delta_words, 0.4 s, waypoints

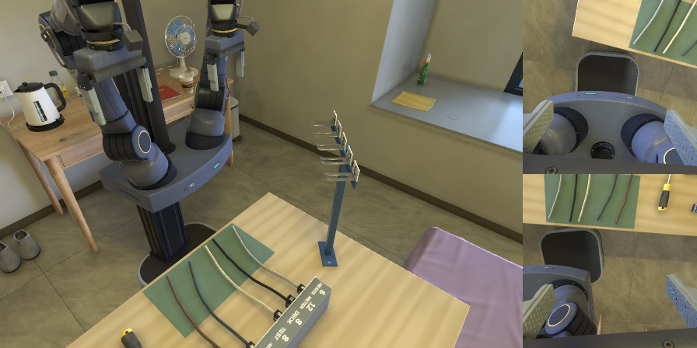R -281 295 608, 0 100 0, -53 0 -85, 110. L -96 347 886, 0 100 0, -53 0 -85, 110. Base. Camera 858, 0 61 79, 100 0 0

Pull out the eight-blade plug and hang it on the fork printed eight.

R right 2 up 1 away 2 tipaway 0 L right 2 away 2 tipaway 0 B502451526
